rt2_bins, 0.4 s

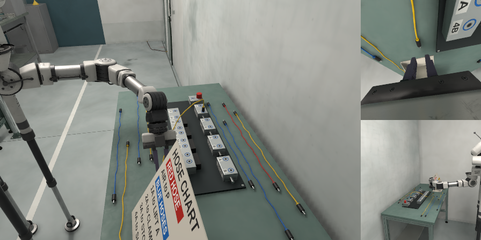R 797 -273 76, 5 -51 -86, 99 11 0, 22. Base. Camera 825 -860 648, 5 84 -55, 100 -8 -2

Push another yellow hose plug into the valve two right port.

0 127 128 101 128 128 126 203 128 128 128
